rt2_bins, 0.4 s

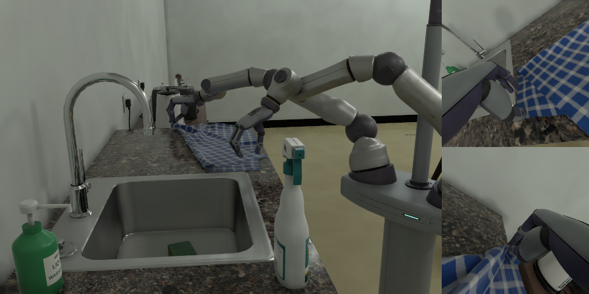R 395 -940 952, 28 -39 -88, 56 -68 47, 0, tips 16 39 136, 22 52 137, 6 53 137, -12 53 134. L 477 -302 971, 1 -3 -100, -94 34 -2, 48, tips 17 -19 137, 25 -84 137, 6 -84 137, -15 -84 133. Camera 1336 766 1387, -55 -78 -28, -81 58 -3

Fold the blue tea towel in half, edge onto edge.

0 133 128 124 128 128 128 255 128 128 128 128 128 128 128 128 128 128 128 128 128 128 128 128 128 128 138 128 128 128 128 128 128 128 128 128 128 128 128
